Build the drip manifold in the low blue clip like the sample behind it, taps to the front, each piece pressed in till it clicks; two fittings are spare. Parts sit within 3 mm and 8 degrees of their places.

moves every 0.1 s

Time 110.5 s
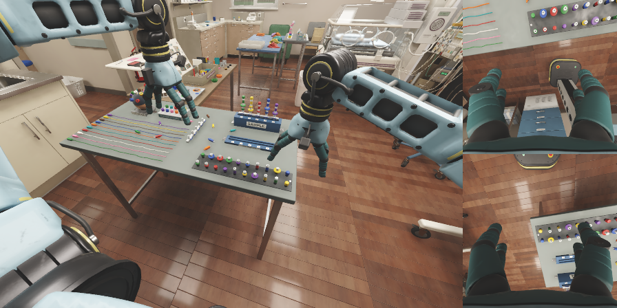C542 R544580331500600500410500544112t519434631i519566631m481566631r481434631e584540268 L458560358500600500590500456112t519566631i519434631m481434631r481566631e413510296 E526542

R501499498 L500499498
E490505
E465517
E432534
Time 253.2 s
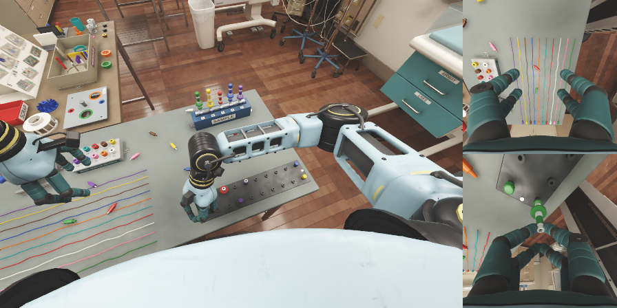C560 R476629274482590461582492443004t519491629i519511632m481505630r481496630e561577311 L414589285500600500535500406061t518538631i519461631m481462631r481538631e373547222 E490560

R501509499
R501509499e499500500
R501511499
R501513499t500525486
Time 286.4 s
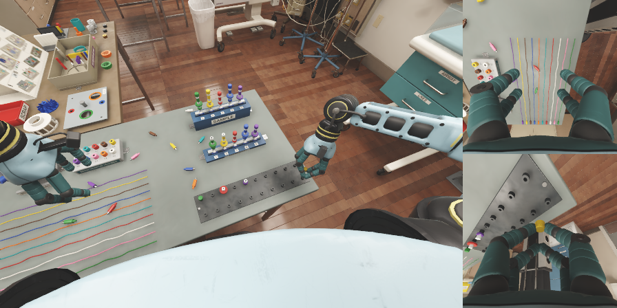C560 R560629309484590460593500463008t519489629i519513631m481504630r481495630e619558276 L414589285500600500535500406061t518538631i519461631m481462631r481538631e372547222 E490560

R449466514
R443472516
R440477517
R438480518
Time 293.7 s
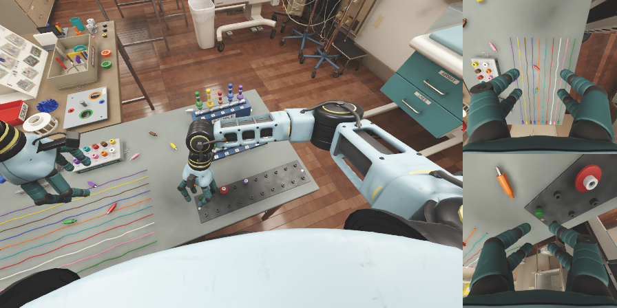C560 R473636288484590459593500463026t518479631i519521631m481521631r481480631e558576311 L414589285500600500535500406061t518538631i519461631m481462631r481538631e373547222 E490560

R500529494
R501521498
R501512499
hold
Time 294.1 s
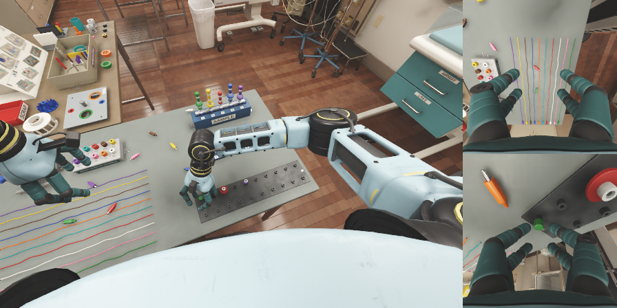C560 R473642287484590459593500463026t518479631i519521631m481521631r481480631e557579310 L414589285500600500535500406061t518538631i519461631m481462631r481538631e373547222 E490560

R501501499500500500500
hold
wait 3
R501501500t500505500i500495500m500496500r500504500
R500501500
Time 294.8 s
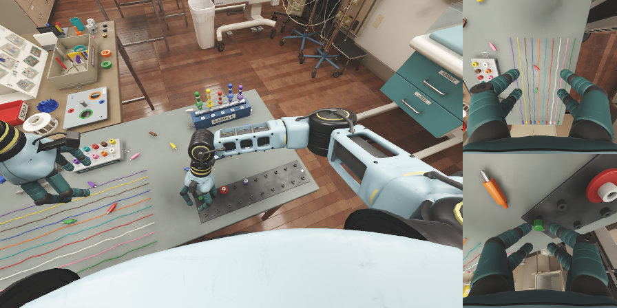C560 R473643287484590459593500463022t518481631i519519631m481519631r481481631e557579309 L414589285500600500535500406061t518538631i519461631m481462631r481538631e373547222 E490560

R500501500t500505500i500495500m500496500r500504500
Rt500505500i500495500m500496500r500504500
Rt500505500i500495500m500496500r500504500
Rt500505500i500495500m500496500r500504500
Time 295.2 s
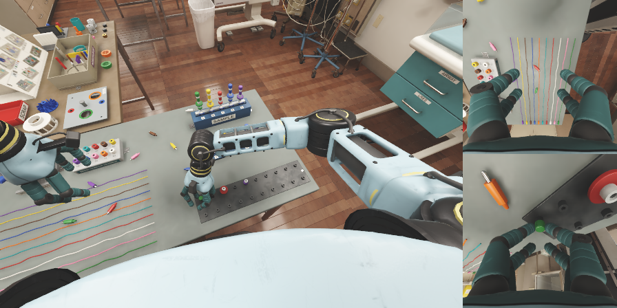C560 R473643287484590459593500463012t518486631i519515632m481515631r481486631e557580309 L414589285500600500535500406061t518538631i519461631m481462631r481538631e373547222 E490560

Rt500499500i500500499m500496501r500504501
Ri500500499m500496500r500504500
Rm500495500r500505500
Rm500495500r500505500
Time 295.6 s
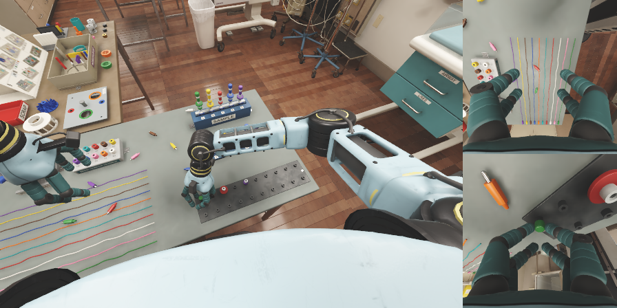C560 R473643287484590459593500463014t518485631i519515631m481510631r481491631e557580309 L414589285500600500535500406061t518538631i519461631m481462631r481538631e373547222 E490560

Rm500495500r500505500
Rm500495500r500505500
Rt500511496i500484494m500486493r500514493
R501499499t500522489i500469483m500472481r500528481
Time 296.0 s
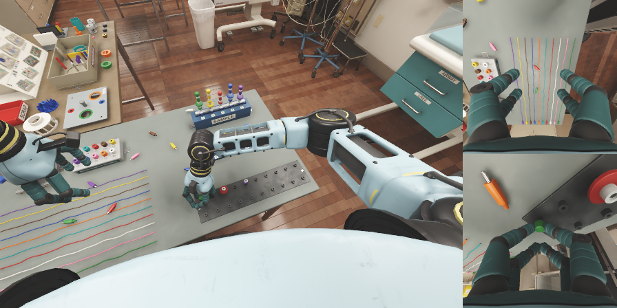C560 R473643287484590459593500463010t518487631i519513630m481506631r481495631e557580309 L414589285500600500535500406061t518538631i519461631m481462631r481538631e373547222 E490560

R501498499t500528484i500461473m500463469r500537469
R501496499
R501488500i500462472
R501478501m500465471
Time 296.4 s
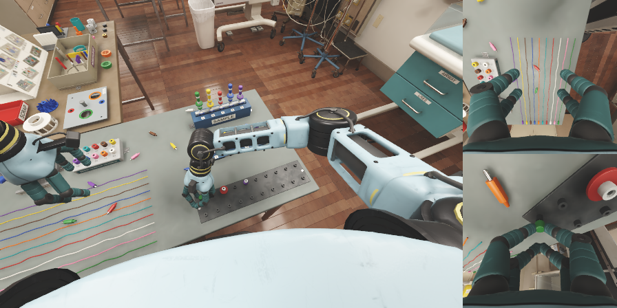C560 R473641287484590459593500463008t518488630i519513630m481505630r481495630e557579310 L414589285500600500535500406061t518538631i519461631m481462631r481538631e373547222 E490560

R503463505
R506452511
R511448524
R515452536
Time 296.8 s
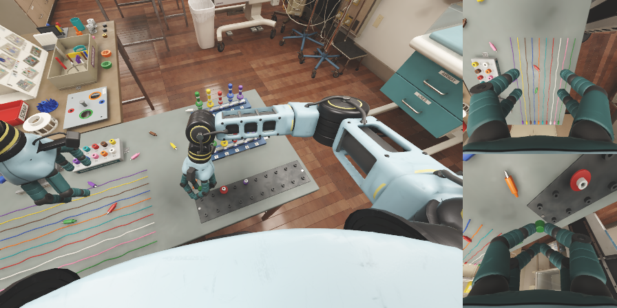C560 R474626292484590460593500463008t518488630i519512630m481505630r481496630e559573312 L414589285500600500535500406061t518538631i519461631m481462631r481538631e373547222 E490560

R518459547
R519466555
R519473560
R517480562
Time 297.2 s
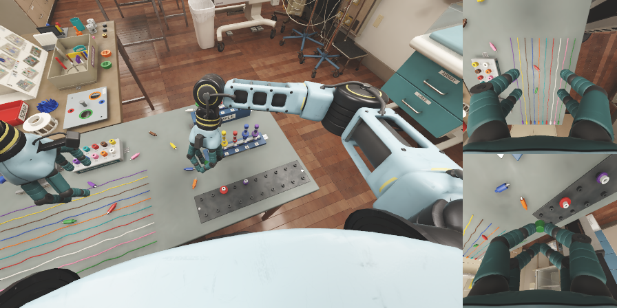C560 R480616310484590459593500463008t518488630i519512630m481505630r481496630e563567314 L414589285500600500535500406061t518538631i519461631m481462631r481538631e373547222 E490560

R513487561
R509493559
R505499551
R501503542
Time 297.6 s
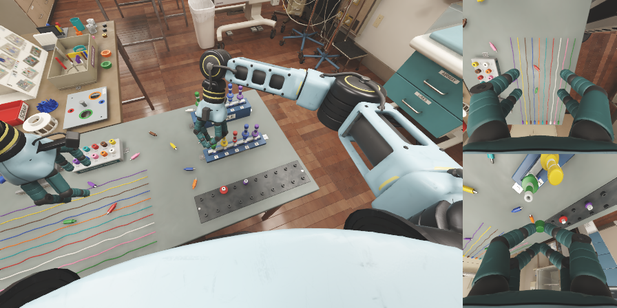C560 R483613328484589458593500463008t518488630i519512630m481505630r481496630e560563315 L414589285500600500535500406061t518538631i519461631m481462631r481538631e373547221 E490560

R499506529
R498507518
R499506509
hold
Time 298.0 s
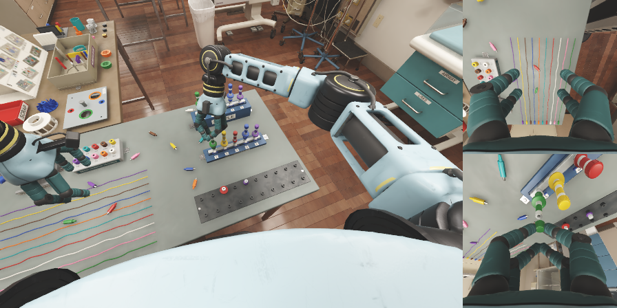C560 R482615335484590459593500463008t518488630i519512630m481505630r481496630e555563315 L414589285500600500535500406061t518538631i519461631m481462631r481538631e373547221 E490560

hold
hold
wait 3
R501501498501500500500
R500502498
